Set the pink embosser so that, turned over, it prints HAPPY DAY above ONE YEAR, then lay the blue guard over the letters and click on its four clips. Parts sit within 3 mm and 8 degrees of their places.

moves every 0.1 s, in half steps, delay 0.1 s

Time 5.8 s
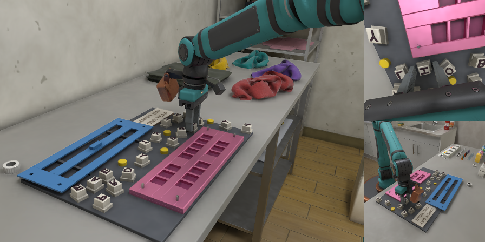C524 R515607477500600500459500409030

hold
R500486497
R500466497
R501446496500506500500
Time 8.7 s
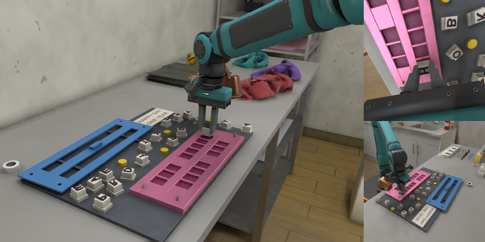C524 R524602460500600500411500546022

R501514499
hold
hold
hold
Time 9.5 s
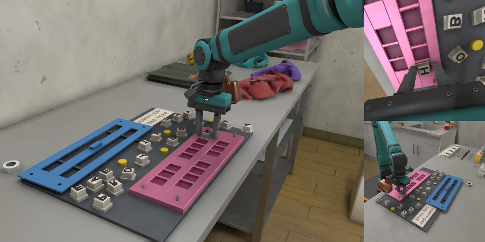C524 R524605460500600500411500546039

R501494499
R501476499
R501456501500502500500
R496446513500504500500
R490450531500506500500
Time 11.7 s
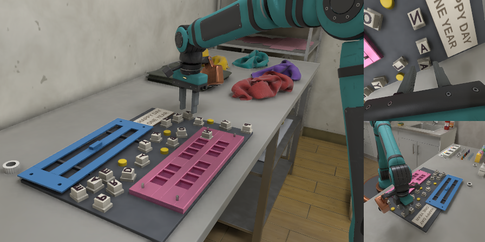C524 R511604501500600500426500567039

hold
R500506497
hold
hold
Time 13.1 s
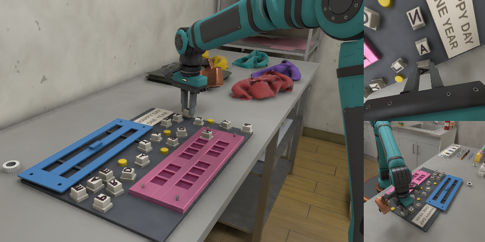C524 R512603501500600500425500567022

R513458422500488500500
R519474395500486500500
R523488379500484500500
R527494372500482500500
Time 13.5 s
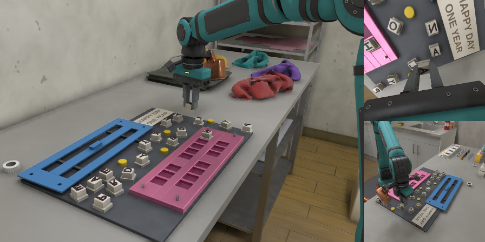C524 R513596490500600500422500562022

R527498369500480500500
R525498368500480500500
R524500372500482500500
R522506389499484501500
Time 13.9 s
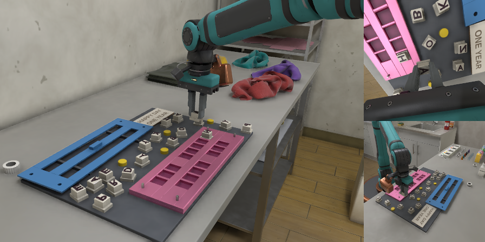C524 R517596470500600500416500554022

R517516415497488500500
R511518444497492500500
R506514470
R504506487500498500500
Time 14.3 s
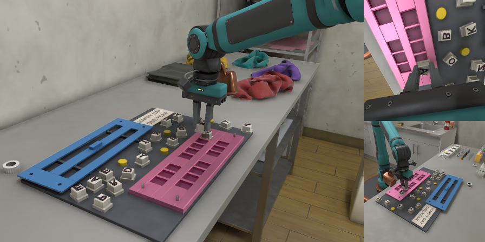C524 R520598455500600500412500547022

R503500494
hold
hold
R501514499
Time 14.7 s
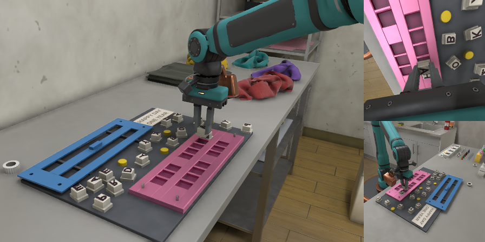C524 R521599453500600500411500546022

R501528499
R501534499
R501528499
R501520499
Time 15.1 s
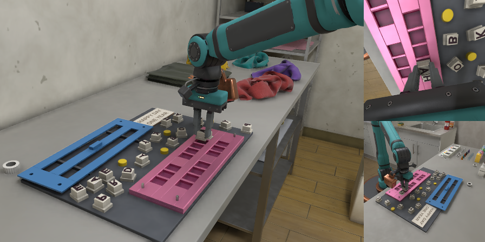C524 R521602453500600500411500546022

R501514499
hold
hold
hold
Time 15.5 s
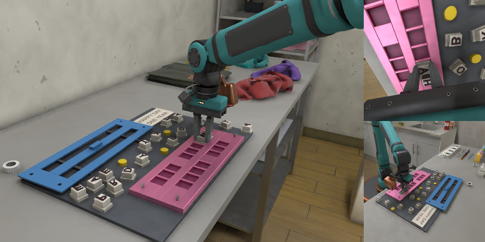C524 R521605453500600500411500546022

hold
R500498497500500500517
hold
hold
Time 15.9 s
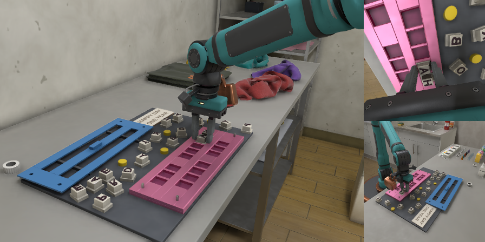C524 R521605453500600500411500546039

R501498499
R501486499
R501466499
R507450504
R522446512500498500500
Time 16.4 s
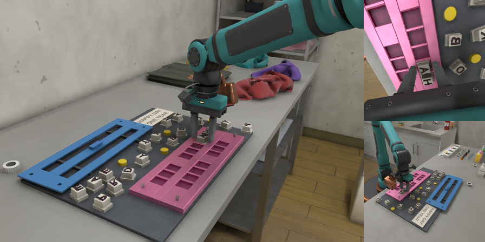C524 R521604453500600500411500546039

R546458530500496500500
R574472550500494500500
R599488567500494500500
R616494578500492500500
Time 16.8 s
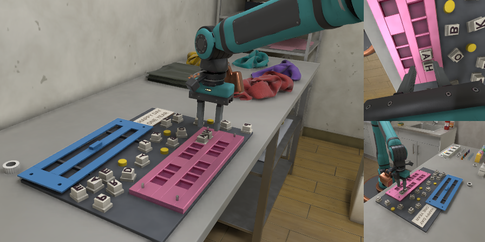C524 R527597457500600500411500545039

R622500581501492499500
R622506581501492499500
R606514571501492499500
R584524557
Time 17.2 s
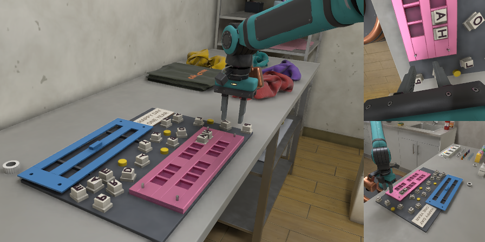C524 R545597470499600499409500541039

R555522535501496499500
R530514517
R512506505
hold
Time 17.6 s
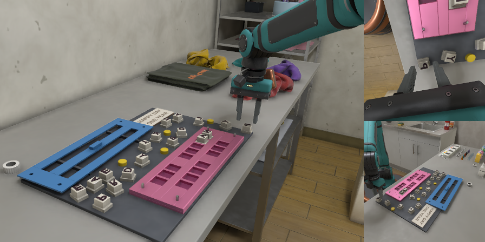C524 R556600478500600499408500538039

hold
hold
R501514499
R501528499
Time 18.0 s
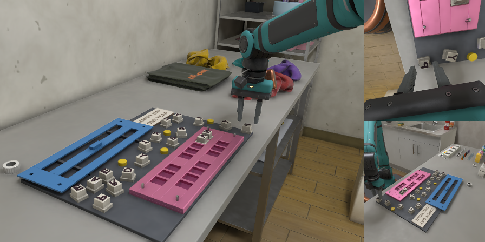C524 R557601478500600500408500538039

R501536499500502500500
R500530497
R500518497
hold
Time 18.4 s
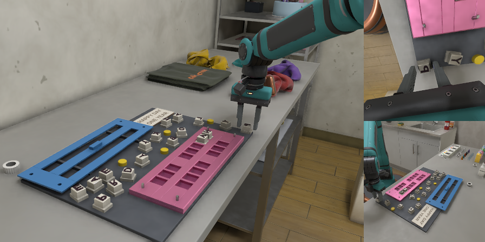C524 R557606478500600500408500539039

hold
hold
hold
R500496497500500500461
hold
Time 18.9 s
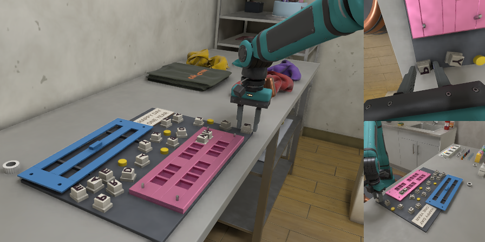C524 R557607478500600500408500539039

hold
hold
R501486499
R501466499
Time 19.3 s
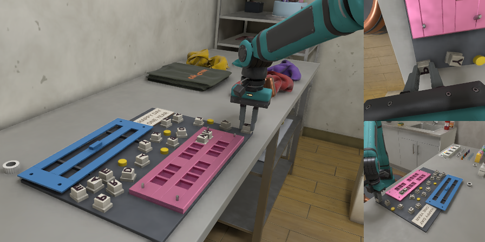C524 R557607478500600499408500539022

R496446493
R482436484
R462442467500502500500
R436460448500504500500
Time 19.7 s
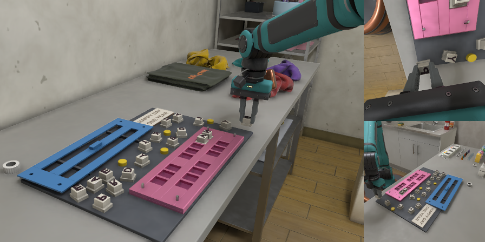C524 R555599477500600500408500539022

R415478429500504500500
R401488419500506500500
R394494412500506500500
R391496409500506503500
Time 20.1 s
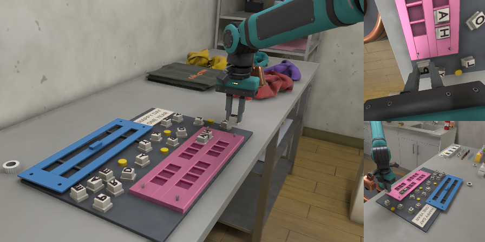C524 R542596466501600500409501542022

R392498410500506503500
R395500413500506503500
R410508424499506501500
R430516440
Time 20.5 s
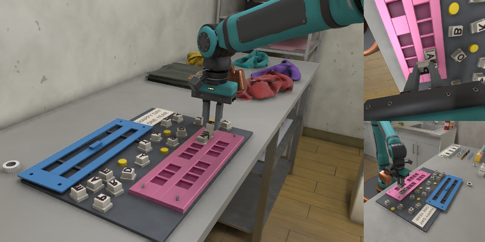C524 R525596452500600500411500545022

R455520461
hold
R490506490
hold
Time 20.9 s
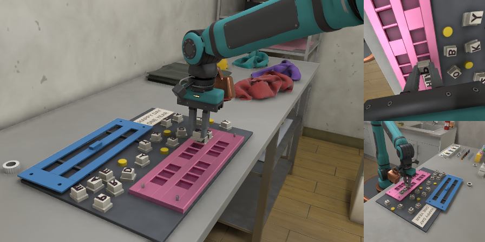C524 R517598446500600500411500546022

hold
hold
R501514499
R501528499
R501536499
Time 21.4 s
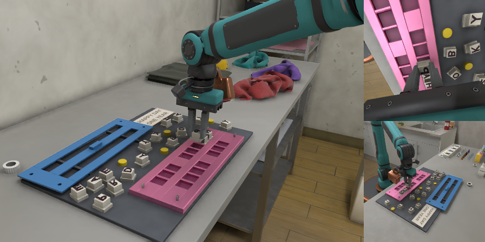C524 R517599446500600500411500546022

R500530500
R501520499
R501512499
R501506499
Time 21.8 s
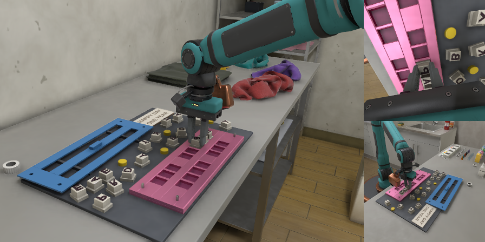C524 R517604446500600499411500546022

hold
hold
hold
R501498499500500500517
hold
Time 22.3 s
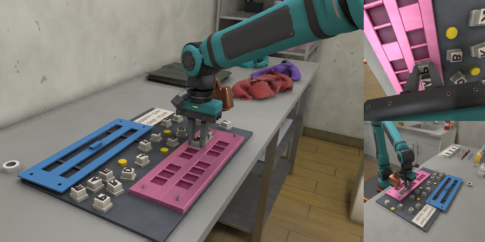C524 R517605446500600500411500546022

hold
hold
R501486499
R501466499
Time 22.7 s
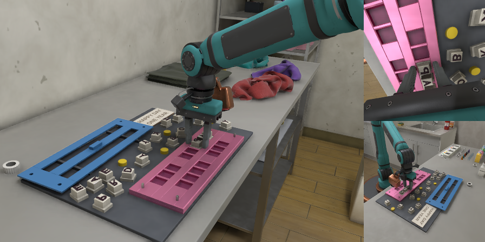C524 R517606446500600499411500546039

R495450490
R485446478
R467456456
R447474431500502500500
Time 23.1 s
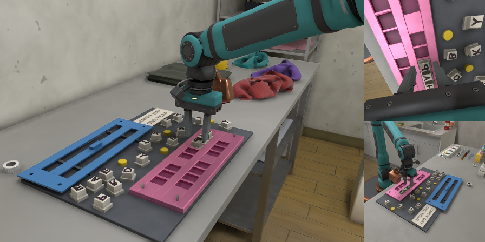C524 R516599444500600500411500546039

R429488406
R417496390500502500500
R410498380500502500500
R407498377
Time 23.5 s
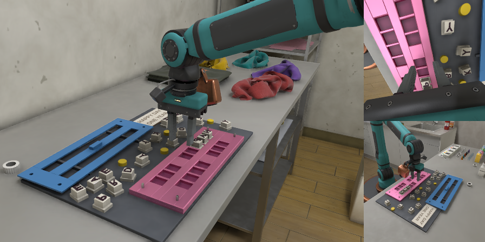C524 R504596429500600500412500547039

R405498376499502501500
R405498376499502501500
R407498377499504501500
R407498377
